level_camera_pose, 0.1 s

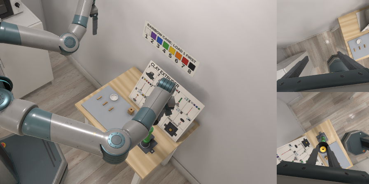R 230 1122 645, 0 100 0, -100 0 -10, 33. L -152 1123 1270, 0 100 0, 52 0 -85, 128. Base. Camera 1434, 11 81 58, 99 -13 0
R558780411500600500400500490033 L462781568500600500552500415128 B500500500

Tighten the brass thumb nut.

R557780411500600500428500431033
